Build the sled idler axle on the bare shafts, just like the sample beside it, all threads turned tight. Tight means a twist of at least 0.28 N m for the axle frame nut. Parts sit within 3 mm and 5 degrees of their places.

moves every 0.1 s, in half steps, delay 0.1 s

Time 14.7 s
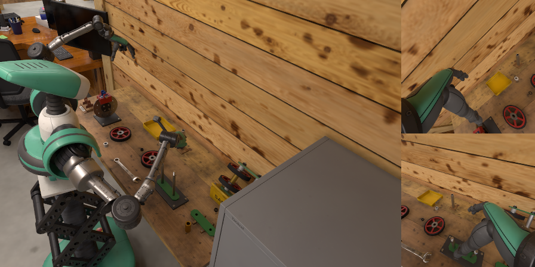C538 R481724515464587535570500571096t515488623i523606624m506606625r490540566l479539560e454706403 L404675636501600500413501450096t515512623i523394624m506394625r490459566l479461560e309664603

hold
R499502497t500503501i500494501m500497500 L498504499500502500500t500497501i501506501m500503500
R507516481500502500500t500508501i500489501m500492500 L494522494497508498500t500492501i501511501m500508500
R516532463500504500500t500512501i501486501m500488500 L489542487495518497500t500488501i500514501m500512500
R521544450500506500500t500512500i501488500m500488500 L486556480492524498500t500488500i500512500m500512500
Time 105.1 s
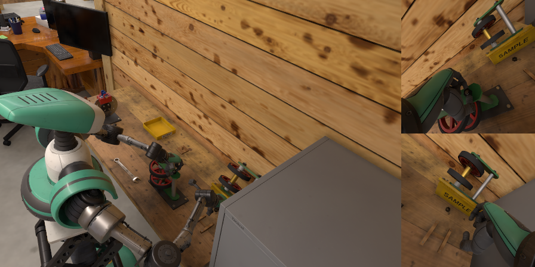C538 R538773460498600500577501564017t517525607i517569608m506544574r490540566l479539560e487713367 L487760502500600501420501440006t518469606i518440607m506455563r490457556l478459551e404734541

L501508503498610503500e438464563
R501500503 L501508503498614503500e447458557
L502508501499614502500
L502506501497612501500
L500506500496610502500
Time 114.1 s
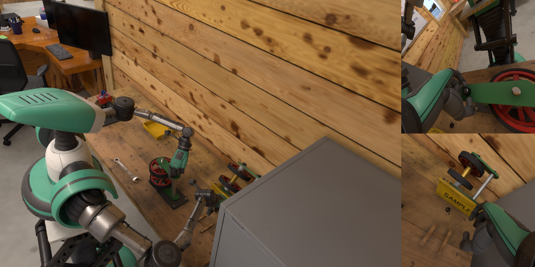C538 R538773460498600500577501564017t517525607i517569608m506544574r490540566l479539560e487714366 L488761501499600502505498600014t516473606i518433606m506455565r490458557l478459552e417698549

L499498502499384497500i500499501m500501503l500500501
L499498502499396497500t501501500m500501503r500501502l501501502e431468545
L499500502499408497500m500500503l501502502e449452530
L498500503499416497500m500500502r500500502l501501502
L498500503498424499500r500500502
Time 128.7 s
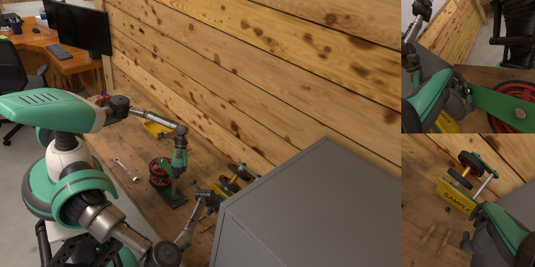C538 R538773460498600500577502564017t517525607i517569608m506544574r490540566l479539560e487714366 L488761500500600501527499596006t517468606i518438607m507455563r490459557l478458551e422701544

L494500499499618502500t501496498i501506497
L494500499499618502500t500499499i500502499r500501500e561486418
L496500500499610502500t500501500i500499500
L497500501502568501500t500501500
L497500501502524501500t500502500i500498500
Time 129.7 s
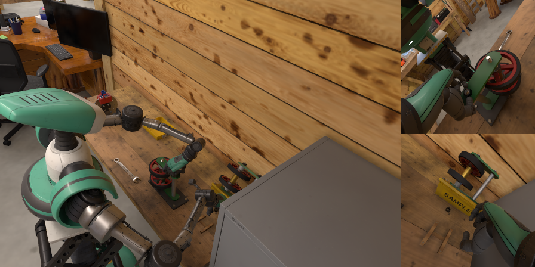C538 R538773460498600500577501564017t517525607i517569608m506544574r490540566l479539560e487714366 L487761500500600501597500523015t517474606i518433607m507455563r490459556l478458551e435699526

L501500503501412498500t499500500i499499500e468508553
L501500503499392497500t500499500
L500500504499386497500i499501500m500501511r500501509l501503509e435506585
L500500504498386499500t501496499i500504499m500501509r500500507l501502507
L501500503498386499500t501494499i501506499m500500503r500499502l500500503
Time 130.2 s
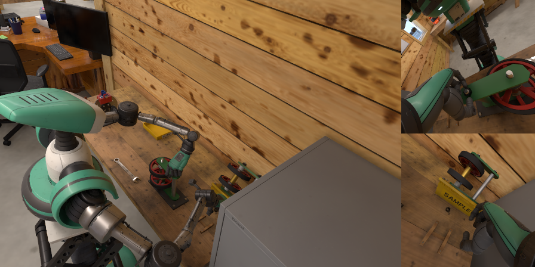C538 R538773461498600500577501564017t517525607i517569608m506544574r490540566l479539560e487713366 L488761501500600502538499592013t517474606i518434606m507457571r490460563l479461557e422701544

L501500503499386497500t500500501i499498502m499500504r500500502l500500502e412496573
L501498503499386497500t500503501i499495502r500500502
L498498503499394497500i499494503r500500502
L498502503499404497500i499496502r500500502l500500502e444470534
L498502503500412500500i499497502l500500501
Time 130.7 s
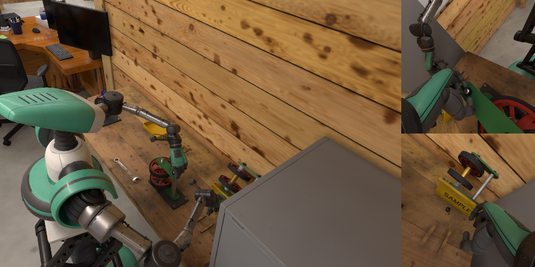C538 R538773460498600500577501564017t517525607i517569608m506544574r490540566l479539560e487713366 L488760502500600501451499587014t517474606i517432607m506457574r490459564l479461559e402696559

L499504502500418500500
L497504501501422498500e478498510
L497506501501418498500e485542502
L497506501503408499500e495576492
L500506504503400499500e513572482
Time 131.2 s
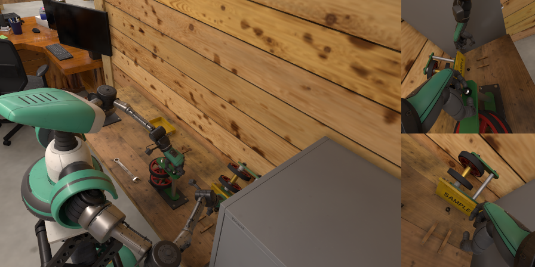C538 R538773460498600500577501564017t517525607i517569608m506544574r490540566l479539560e487713366 L487760502500600500404500529015t517474606i517432607m506457575r490460566l479461560e397701560

L500508507503392499500
L500508504503404499500t500496500i500503501
L499506502504444500500t500495500i500504501
Li500504500
Li500504500
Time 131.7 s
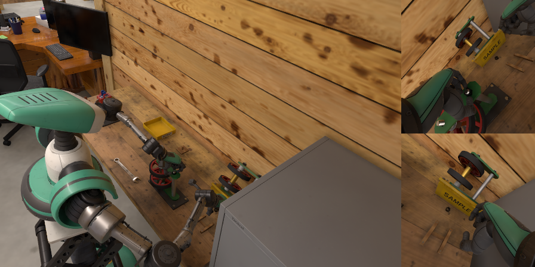C538 R538773460498600500577501564017t517525607i517569608m506544574r490540566l479539560e487713366 L487760502501600500409501459010t517471606i518435607m506457574r490460566l479461560e405708555

Lt500503500i500504500
Li501504501
L499506502i500504501
Lt501493498i501505498m500499499r500500499l500500499
Lt502482493i503513492m501500497r500500497l501500497
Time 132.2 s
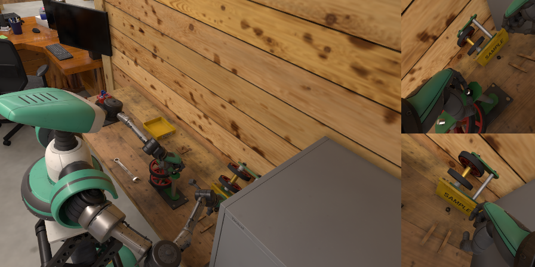C538 R538773460498600500577501564017t517525607i517569608m506544574r490540566l479539560e487713367 L487760502501600501409501458008t517472606i518440607m506457574r490460566l478461560e405708555

Lt503474487i505520486
L498506499499508502500m500500497r500500497l501499497
L499506497501530503500t503475486i503523485m500500497r500500497l501500497
L498506499501546503500i505523484m500500497l500500498
L498506496501552503500t503475485m500500497r500500497l500500498e473484518
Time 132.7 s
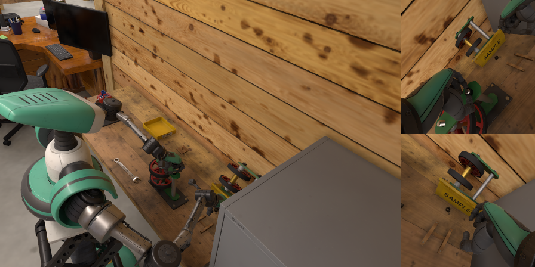C538 R538773460498600500577501564017t517525607i517569608m506544574r490540566l479539560e487713367 L487760502501600500403501476005t518468607i518439608m506457569r490460561l479461555e401707557

L498508496501554503500m500500497l500500498
L496506495501556503500t502477485m500500497r500499497l500499498
L496506495498548503500
L496506495498526503500m500500497l500499498
L494506494501510503500m500499498r499499499
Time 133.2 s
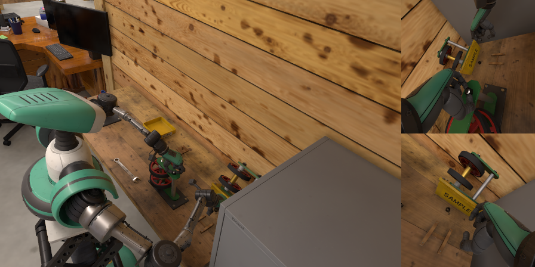C538 R538773461498600500577502564017t517525607i517569608m506544574r490540566l479539560e487713366 L488760502501600500401501514004t519467607i518439607m507457565r490459558l479460553e396704560

hold
hold
L494504494500520504500m500499499r500499499l500499499
L494504494500538504500
L494504494501546503500
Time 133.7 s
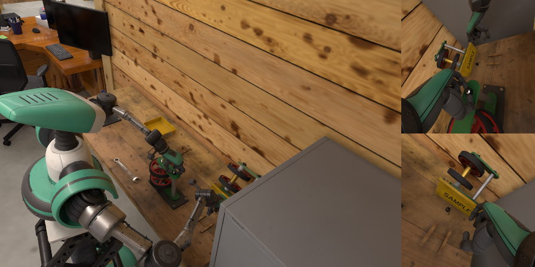C538 R538773461498600500577502564017t517525607i517569608m506544574r490540566l479539560e487713366 L488760502501600500403501524005t519467607i518439608m506455563r490458556l478459551e395703561

L494504494501544503500
L493504496500528504500e504490500
hold
L491504495501504503500
hold
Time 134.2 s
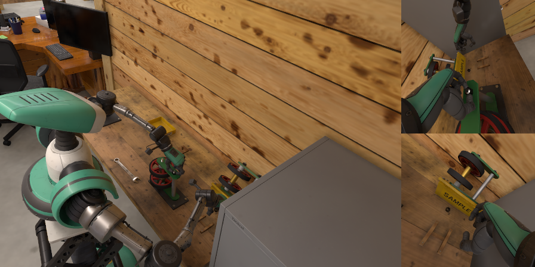C538 R538773460498600500577502564017t517525607i517569608m506544574r490540566l479539560e487713366 L488760502502600500411501546005t519467607i518439608m506455563r490458556l478458550e396702561

hold
L491504495500520504500
L493502496500538504500
L493502496501546503500
L491502495501544503500
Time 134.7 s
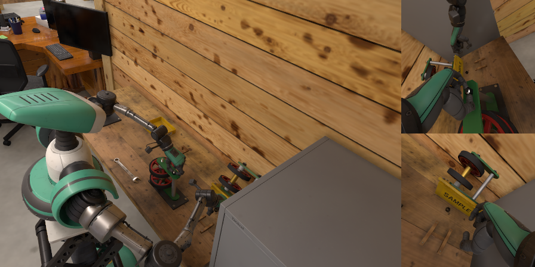C538 R538773460498600500577502564017t517525607i517569608m506544574r490540566l479539560e487713366 L489760502502600500422501563005t519467607i518439608m506455563r490458556l478458550e397702560

L491502495501530503500
L490502497
L490502497t500477484r500499500
hold
L490502497502508504500
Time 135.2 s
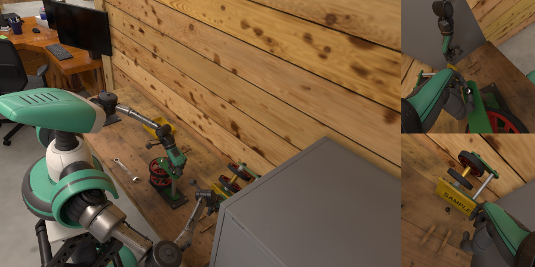C538 R538773460498600500577502564017t517525607i517569608m506544574r490540566l479539560e487713366 L489760502502600500430501571005t520467607i518439608m506455563r490457556l478458550e398703560

L490502497502520504500
L490502497500534504500
L490502497500542504500
L490502497501540503500
L490502497502526501500
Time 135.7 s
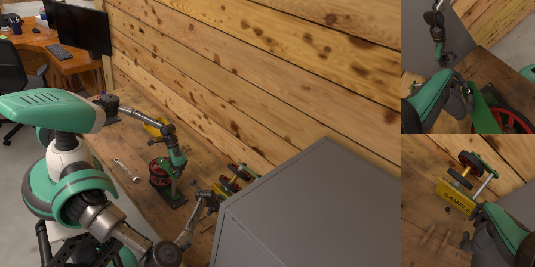C538 R538773460498600500577502564017t517525607i517569608m506544574r490540566l479539560e487713366 L489760502501600500449501586005t519467607i518439608m506455563r490457556l478458550e401705558

hold
hold
L491502499501522503500e516496493
L491502499502540504500t499477483i505524482
L491502499502546504500
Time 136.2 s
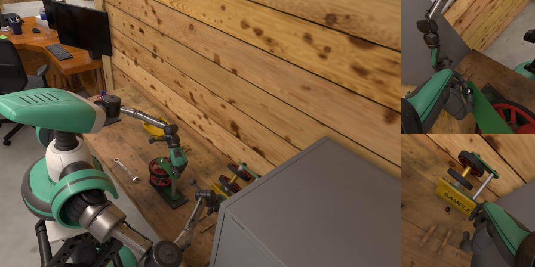C538 R538773460498600500577502564017t517525607i517569608m506544574r490540566l479539560e487713366 L489760501501600500468500595005t519467607i518439608m506455563r490457556l478458550e405705556

L491502499501544503500
L490502501501528503500
L492502502502512501500
hold
hold
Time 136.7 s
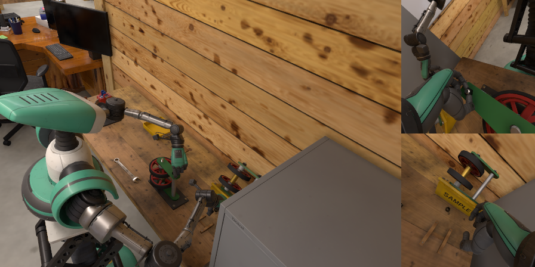C538 R538773460498600500577502564017t517525607i517569608m506544574r490540566l479539560e487713366 L489760501501600500483500599005t517467607i518439608m506455563r490457556l478458550e408706554

L492502502502526501500
L492502502502548501500
L493502503501556503500
L493502503502556504500e546492467
L493502503503556502500
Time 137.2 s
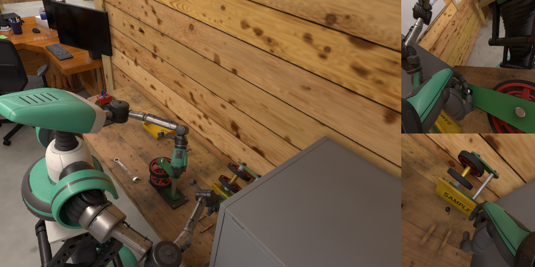C538 R538773460498600500577502564017t517525607i517569608m506544574r490540566l479539560e487713366 L488761501500600500518500598005t517467607i518439608m506455563r490457556l478458550e417706548

L495502504502552501500
L495502504502534501500
hold
hold
hold
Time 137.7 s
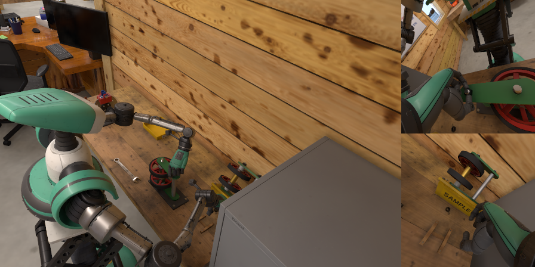C538 R538773460498600500577501564017t517525607i517569608m506544574r490540566l479539560e487714366 L488761500500600500541500591005t517467607i519439608m506455563r490457556l478458550e422705543

hold
hold
hold
hold
hold
hold
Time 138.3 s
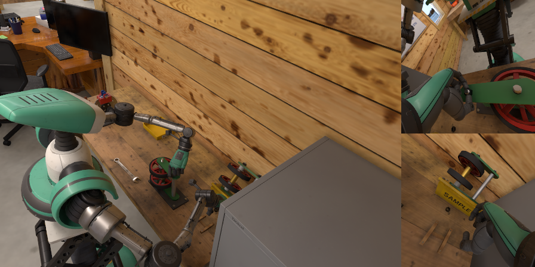C538 R538773460498600500577501564017t517525607i517569608m506544574r490540566l479539560e487714366 L488761500500600500541500591005t516467607i519439608m506455563r490457556l478458550e422705543

hold
hold
hold
L497502505502524501500
L497502505502546501500
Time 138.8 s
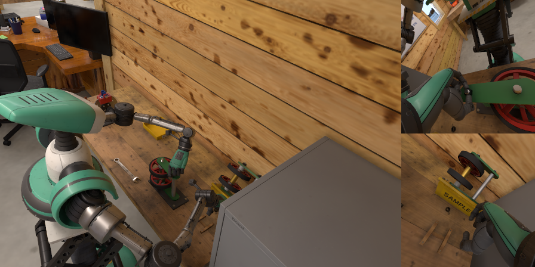C538 R538773460498600500577501564017t517525607i517569608m506544574r490540566l479539560e487714366 L488761500500600500542500591005t516467607i519439608m506455563r490457556l478458550e423705542

L497502505502556501500
L497502505502556501500e535486461
L497502505502556501500
L498502503502554501500
L500502504502536501500
